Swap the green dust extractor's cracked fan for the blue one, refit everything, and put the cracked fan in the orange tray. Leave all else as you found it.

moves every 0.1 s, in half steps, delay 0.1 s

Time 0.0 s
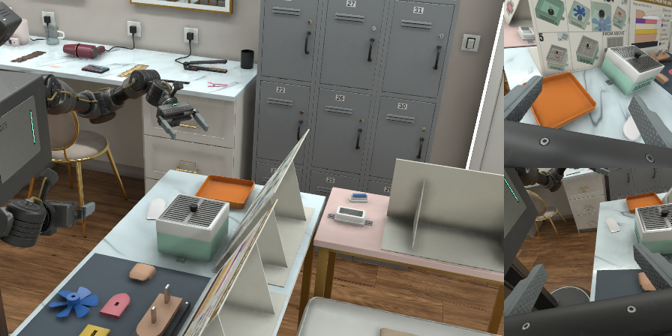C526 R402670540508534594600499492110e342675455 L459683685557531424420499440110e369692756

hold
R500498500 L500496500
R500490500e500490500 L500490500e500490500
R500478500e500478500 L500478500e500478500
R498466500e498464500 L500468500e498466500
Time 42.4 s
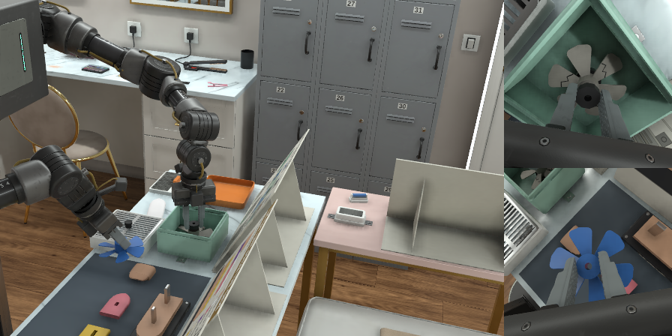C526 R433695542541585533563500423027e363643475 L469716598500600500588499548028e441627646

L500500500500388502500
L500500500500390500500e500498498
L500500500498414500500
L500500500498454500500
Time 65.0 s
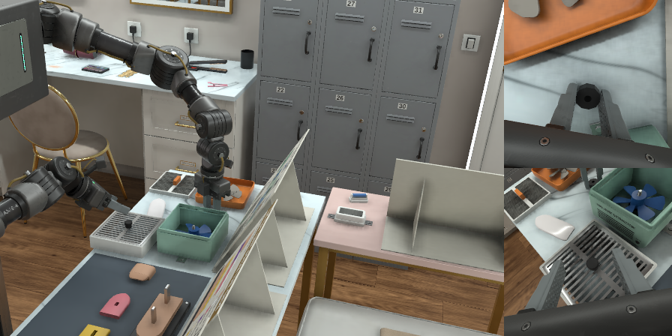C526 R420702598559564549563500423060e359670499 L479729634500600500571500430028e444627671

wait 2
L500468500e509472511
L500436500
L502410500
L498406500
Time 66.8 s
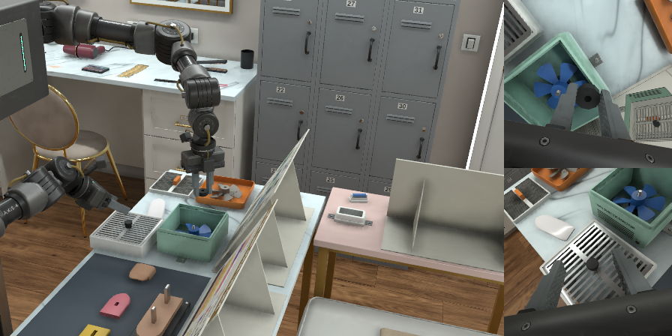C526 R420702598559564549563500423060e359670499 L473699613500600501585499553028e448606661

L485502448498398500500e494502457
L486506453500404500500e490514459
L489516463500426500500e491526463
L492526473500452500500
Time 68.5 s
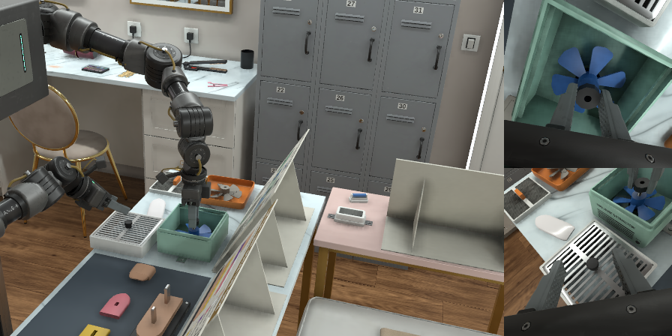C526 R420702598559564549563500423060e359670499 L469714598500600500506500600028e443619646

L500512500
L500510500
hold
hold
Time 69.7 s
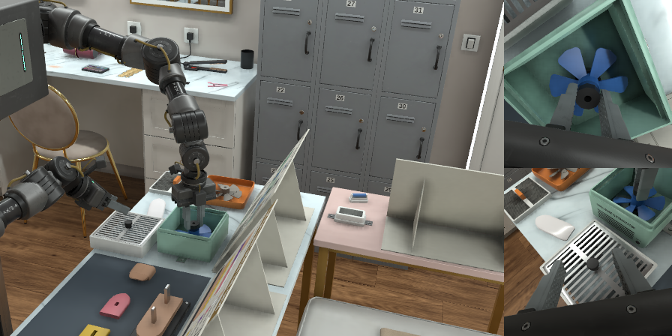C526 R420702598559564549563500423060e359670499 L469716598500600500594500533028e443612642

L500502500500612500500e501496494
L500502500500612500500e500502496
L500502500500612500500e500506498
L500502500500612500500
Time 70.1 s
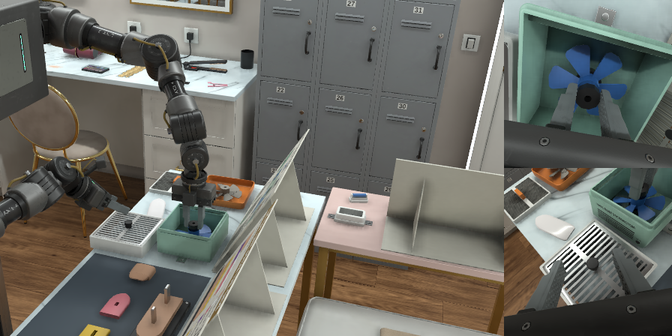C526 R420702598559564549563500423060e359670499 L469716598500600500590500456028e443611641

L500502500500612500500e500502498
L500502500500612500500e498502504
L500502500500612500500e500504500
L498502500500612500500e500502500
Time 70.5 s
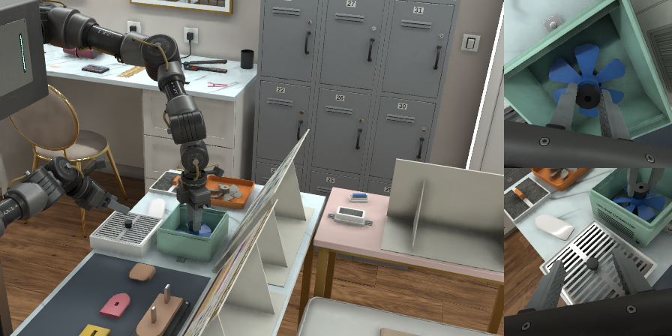C526 R420702598559564549563500423060e359670499 L469716598500600500532500405028e443611641

L498502500500610500500e500502502
L498502500500612500500e500500502
L498502500500614500500e500500500
L498502500500612500500e500504502
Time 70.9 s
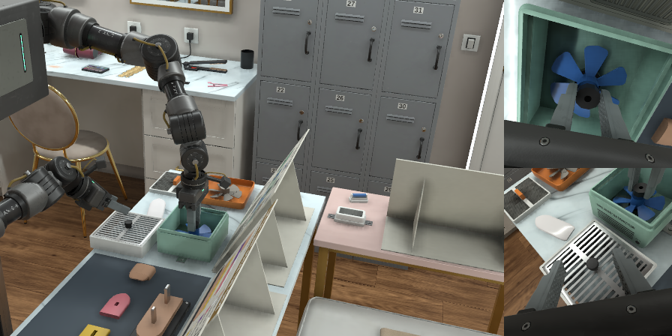C526 R420702598559564549563500423060e359670499 L469716598500600500465501406028e443611641

L498502500500612500500e500502504
L498502500500612500500e500500502
L498502500500610500500e500500502
L498502500500612500500e500502504
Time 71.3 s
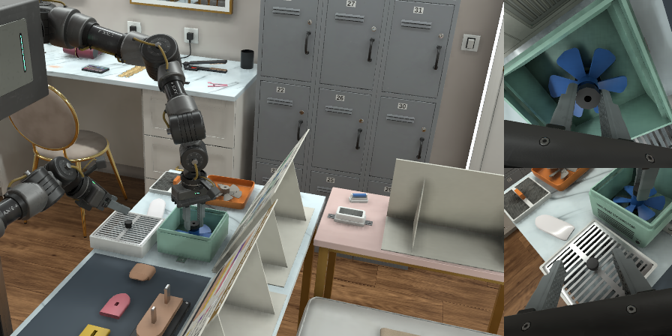C526 R420702598559564549563500423060e359670499 L469717598501600500405501468028e443611641

L498502500500612500500e500502504
L498502500500612500500e500500500
L498502500500612500500
L498502500500606500500e501492492
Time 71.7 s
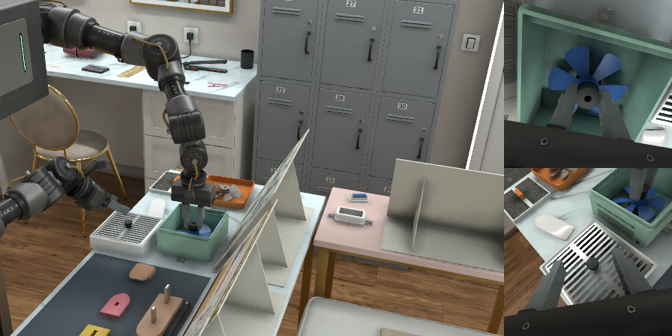C526 R420702598559564549563500423060e359670499 L469717598501600500406501535028e443611641

L500502500500568500500
hold
L500502500500504500500
hold
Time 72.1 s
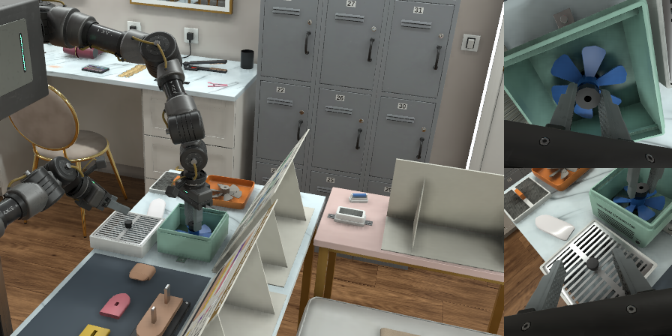C526 R420702598559564549563500423060e359670499 L469717598500600500435500576028e443609641

hold
L500500500500500500500
hold
hold
hold
L500500500500500500500
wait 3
L500500500500500500510
hold
hold
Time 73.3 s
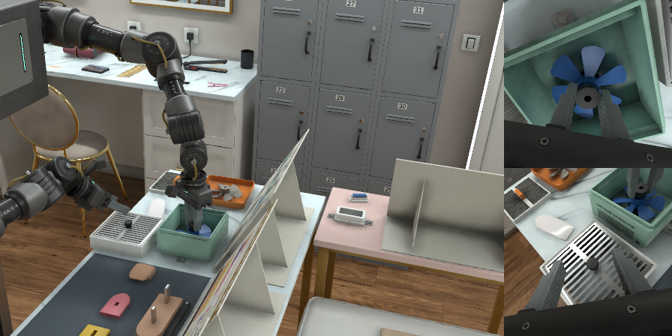C526 R420702598559564549563500423060e359670499 L469717598500600500436500577031e443609641

hold
L500500500500490500500
L500500500500450500500
L500502500500412500500
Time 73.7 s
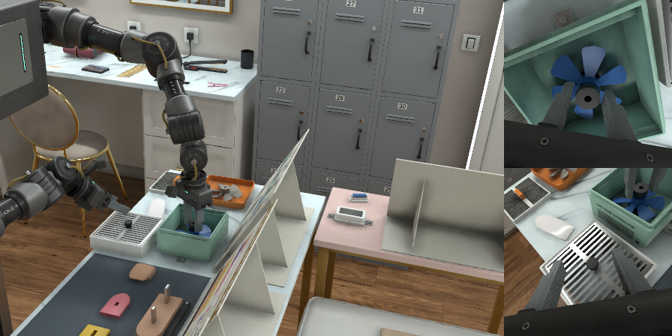C526 R420702598559564549563500423060e359670499 L469717598500600500432500573038e443610641

L500502502500394500500
L500500502500390500500
L500500500500390500500
L500500500500392500500
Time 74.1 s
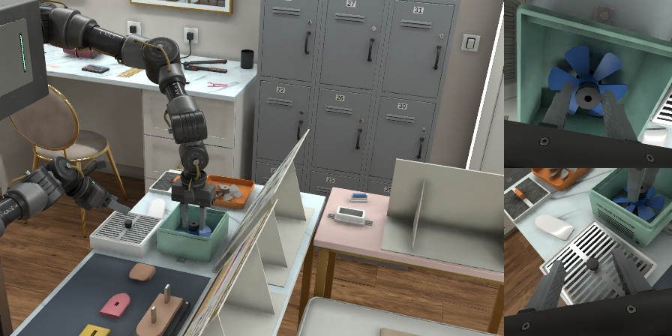C526 R420702598559564549563500423060e359670499 L469717598500600500401500517038e443614643

L500500500500390500500
L500500500500390500500
L500500500500390500500
L500500500500390500500
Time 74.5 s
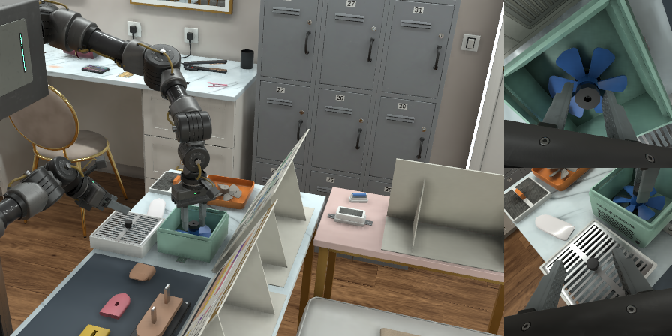C526 R420702598559564549563500423060e359670499 L469717598500600500423500436038e442621645

L500500500500390500500
L498500500500390500500
L500500500500390500500
L500500502500390500500
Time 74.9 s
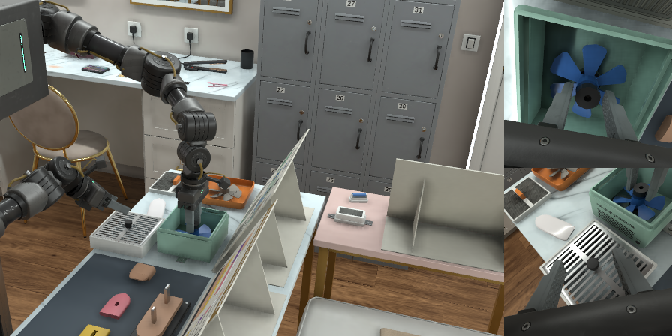C526 R420702598559564549563500423060e359670499 L469717598500600500490500401038e441626646

L500500500500390500500e496512502
L500500500500392500500e500500498
L500498500500390500500
L500498500500390500500e502496496
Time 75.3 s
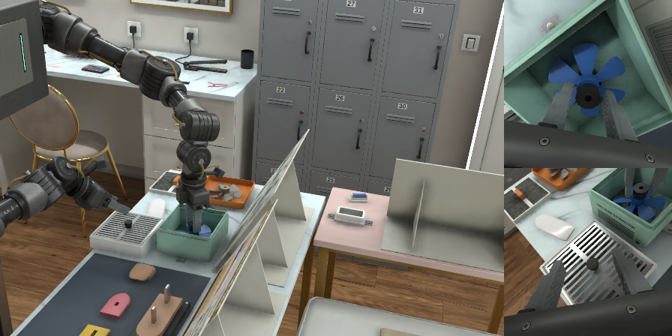C526 R420702598559564549563500423060e359670499 L469717598500600500562500421038e441627647

L500500500500390500500
L500498500500390500500e502494496
L498500502500390502500
L500498500500390500500e500498498
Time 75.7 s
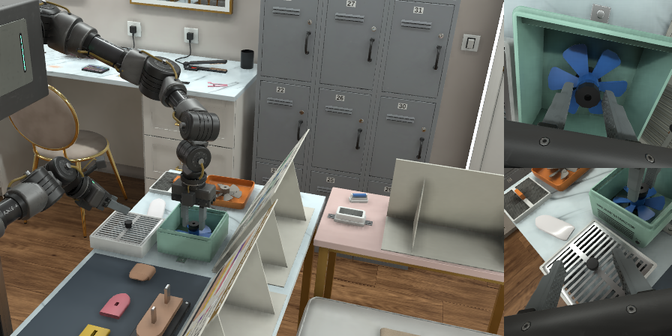C526 R420702598559564549563500423060e359670499 L469717598500600500597500478038e441627646

L498502500500390500500e500500498
L500498500500390500500
L500500500500390500500e500500500
L500500500500400500500
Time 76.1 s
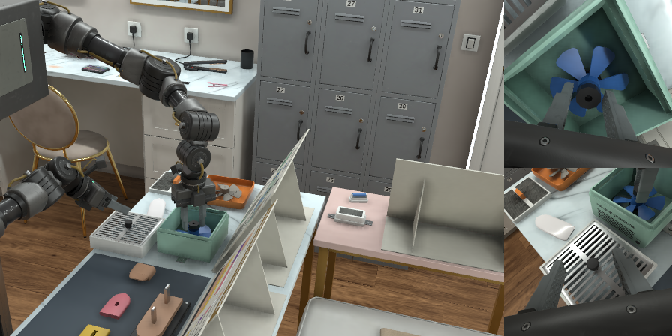C526 R420702598559564549563500423060e359670499 L469717598500600500585500552038e441627646

L500498500500438500500e502494498
hold
hold
L498502500500500500462
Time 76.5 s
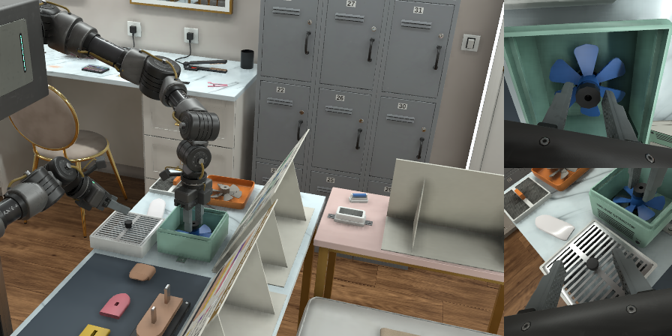C526 R420702598559564549563500423060e359670499 L469716598500600500552500585038e441627646

hold
L500500500
hold
L500500500500510500500
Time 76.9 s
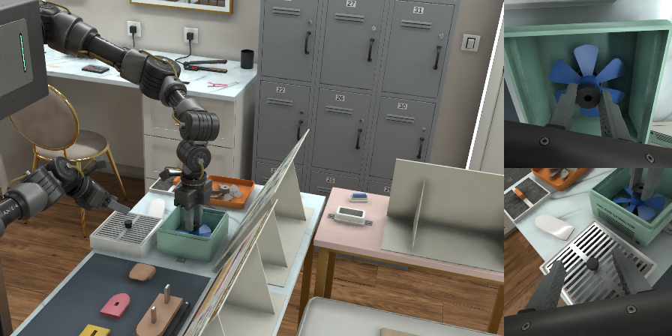C526 R420702598559564549563500423060e359670499 L469717598500600500552500585028e441627646

L500500500500548500500
L500500500500586502500
L500500500500606502500
L500500500500608500500
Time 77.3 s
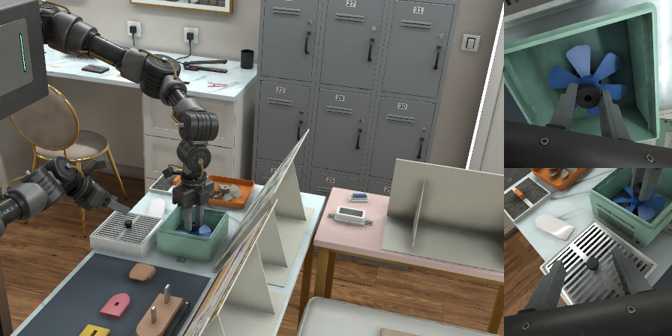C526 R420702598559564549563500423060e359670499 L469717598500600500576500565028e441625646

L500500500500610500500
L500500500500610500500e507472493
L500500500500608500500
L500500500500610500500
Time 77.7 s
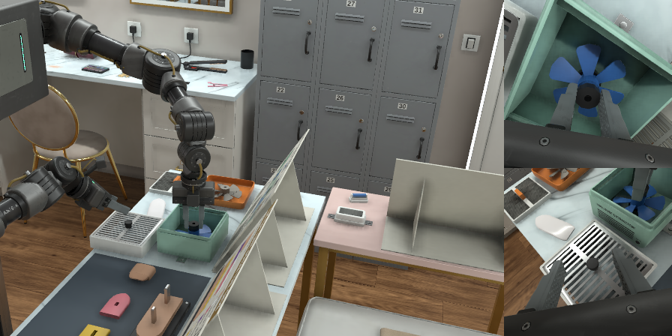C526 R420702598559564549563500423060e359670499 L469717598500600500599500485028e442619645

L500500500500610500500
R500500500 L500500500500610500500
L498500500500610500500
L498500500500610500500
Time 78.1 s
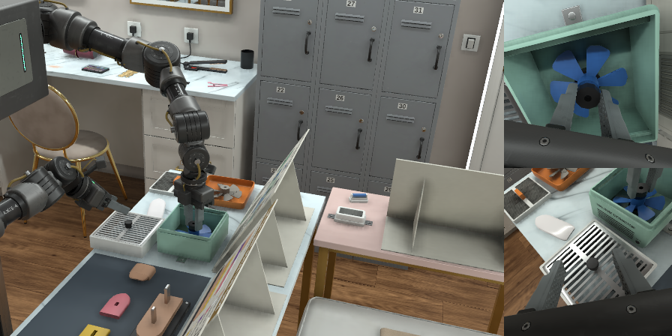C526 R420702598559564549563500423060e359670499 L469717598500600500568500426028e443616644

L498500500502610500500
L498500500502610500500
L498500500500608500500e501492494
L498500500500610500500e500500500
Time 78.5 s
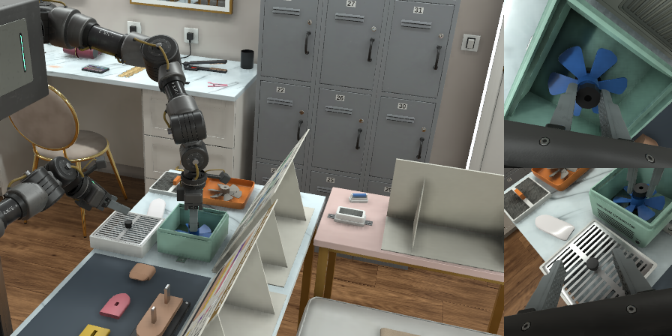C526 R420702598559564549563500423060e359670499 L469717598500600500497500400028e443611642

L498500500500610500500e500500500
L498500500500610500500e500500496
L500500500500610500500e498500502
L500500500500610500500e498502504
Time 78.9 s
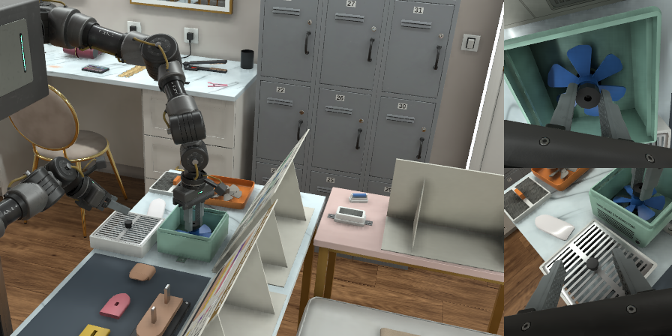C526 R420702598559564549563500423060e359670499 L469717598500600500428500431028e443611641

L500500500500608500500e500504500
L500500500500608498500e500498502
L500500500500610500500e498500504
L500500500500610500500e498500504
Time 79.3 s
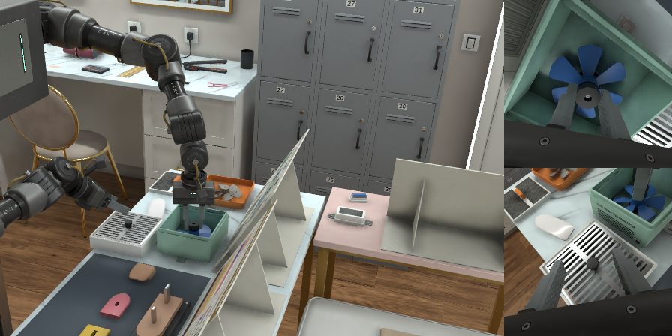C526 R420702598559564549563500423060e359670499 L469717598500600500401500510028e443611641

L500500500500610500500e498496500
L500500500500600500500
L500500500500564500500
hold
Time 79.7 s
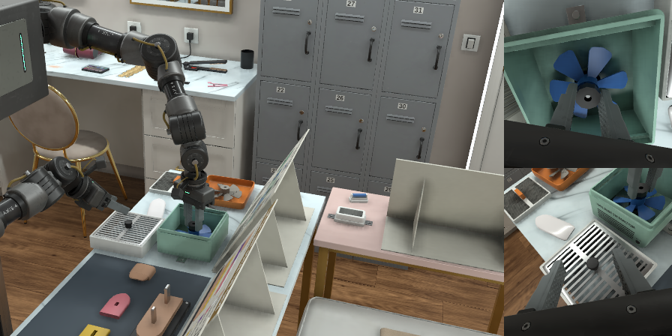C526 R420702598559564549563500423060e359670499 L469717598500600500427500568028e443610641

hold
L500500500500500500510
hold
hold
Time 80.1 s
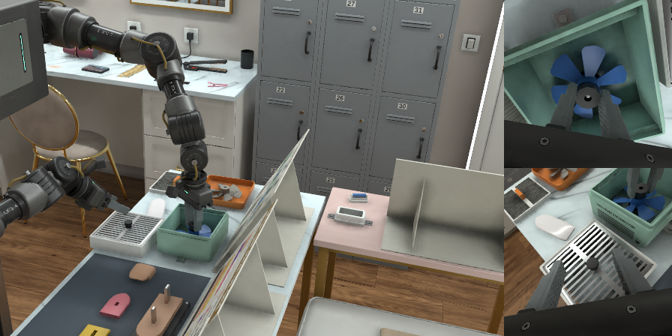C526 R420702598559564549563500423060e359670499 L469717598500600500435500576028e443609640

hold
hold
L500500500498472500500
L500500500500430500500
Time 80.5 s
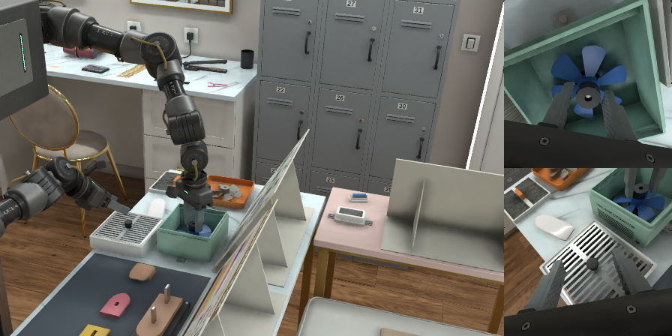C526 R420702598559564549563500423060e359670499 L469717598500600500434500575038e443610640

L500500502500398500500
L500500502500388500500
L500500500500386500500
L498500500500386500500
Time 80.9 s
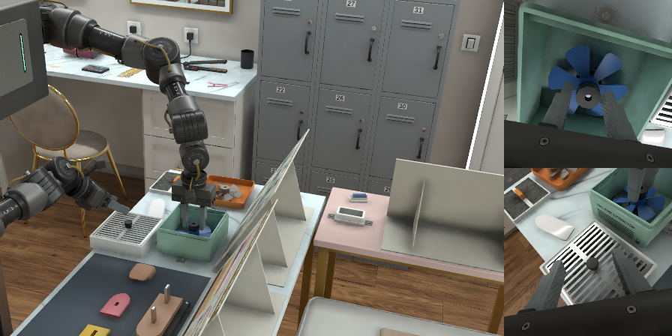C526 R420702598559564549563500423060e359670499 L469717598500600500400500505038e443615643

L500500500500386500500
L500500500500388500500
L500500500500388500500
L500500500500386500500
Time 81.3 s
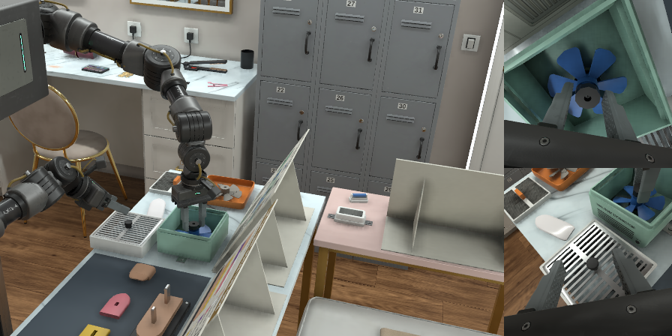C526 R420702598559564549563500423060e359670499 L469717598500600500420500440038e443619645

L500500502500386500500
L500500502502388500500
L500500500502388500500
L498500498500386500500
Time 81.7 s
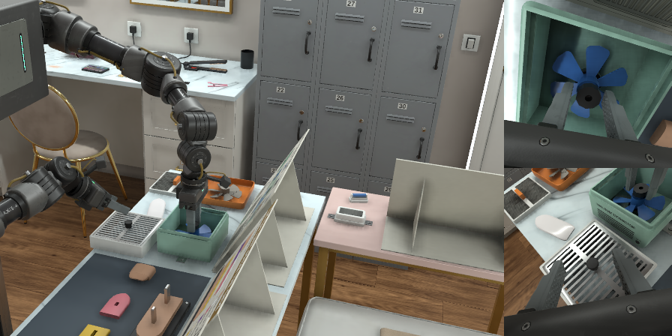C526 R420702598559564549563500423060e359670499 L469717598500600500498500400038e441625646

L500500500500386500500e496512504
L500500502500386500500e500502500
L500500500500388500500
L500500500500388500500e500500500
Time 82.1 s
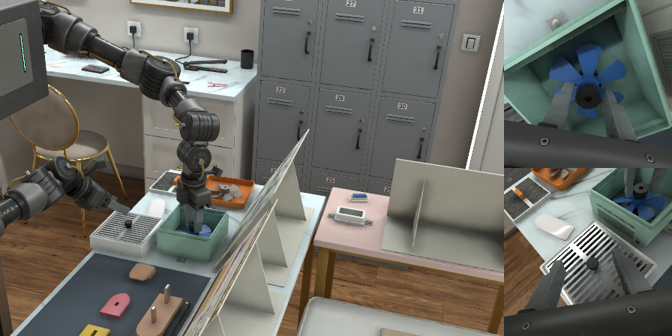C526 R420702598559564549563500423060e359670499 L469717598500600500570500429038e441627646

L500500500500386500500e500496498
L500498500500386500500
L498500500500388500500e500500500
L498502502500388500500e502498500
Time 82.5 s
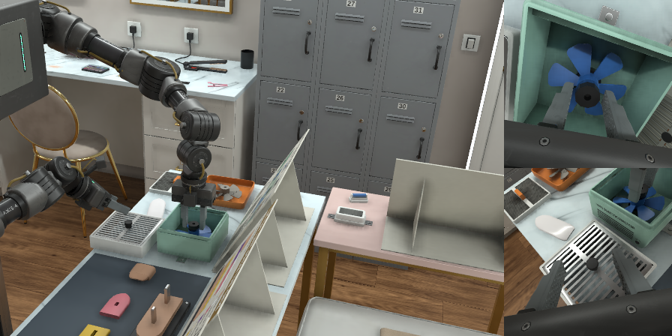C526 R420702598559564549563500423060e358670499 L469717598500600500600500491038e440627646

L500498500500414500500
L500498500500456500500
L500500500
L500500500500500500462
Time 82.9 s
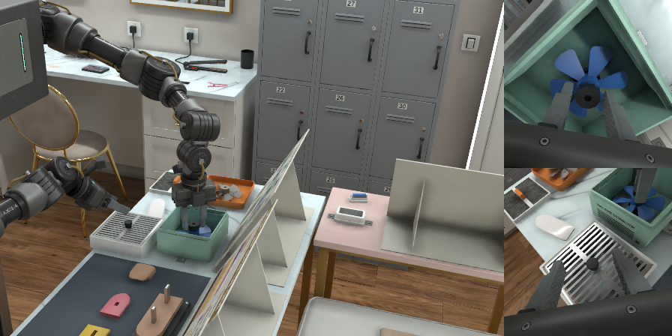C526 R420702598559564549563500423060e358670499 L469717598500600500592500538038e440627646

hold
hold
hold
hold
L500500500500528500500
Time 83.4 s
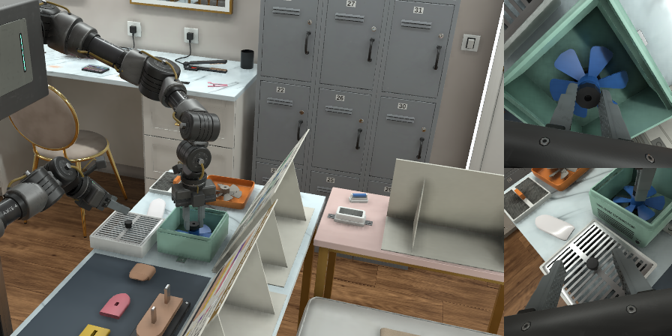C526 R420702598559564549563500423060e358670499 L469717598500600500592500538028e440627646

L500500500500570500500e506480497
L500500500500602500500
L500500500500612500500
L500500500500614500500
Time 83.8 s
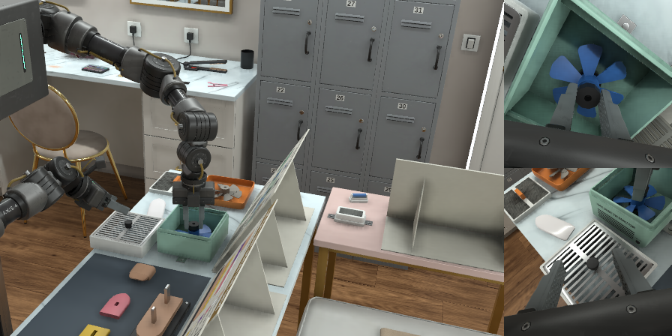C526 R420702598559564549563500423060e359670499 L469717598500600500600500498028e441624646

L500500500500614500500
L500500500500614500500
L500500500500614500500
L500500500500614500500
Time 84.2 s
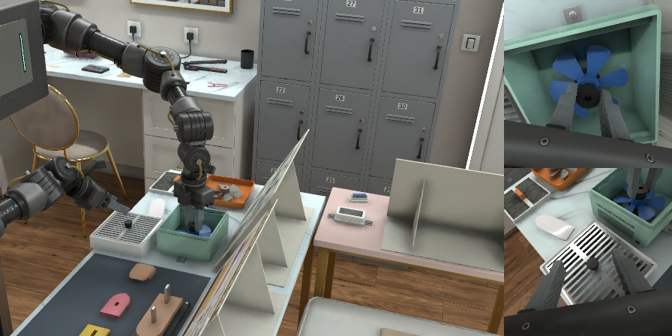C526 R420702598559564549563500423060e359670499 L469717598500600500561500421028e443619645

L500500500500614500500e503466488
L500500500500612500500
L500500500500612500500
L500500500500614498500
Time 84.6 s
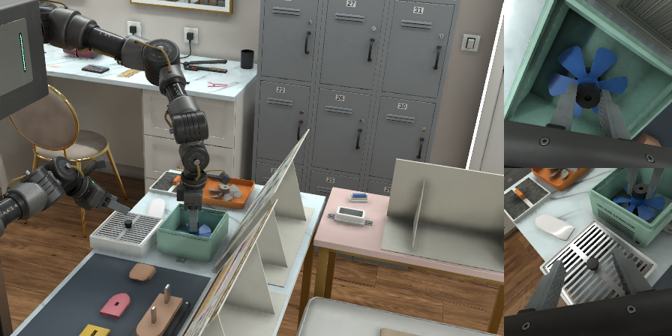C526 R420702598559564549563500423060e358670499 L469717598500600500485500401028e443613642

L500500500500614498500e500486496
L500500500500614498500e500494500
L500500500500612500500e500502498
L500500500500614500500e500506500
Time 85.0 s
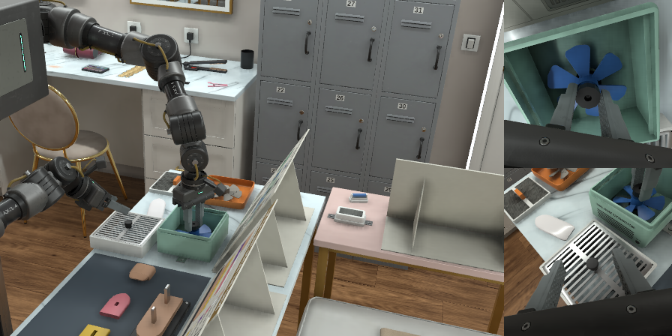C526 R420702598559564549563500423060e359670499 L469717598500600500419500442028e443611641

L500500500500614500500e500506500
L500500500500612500500
L500500500500614500500e498498502
L500500500500614500500e500502502
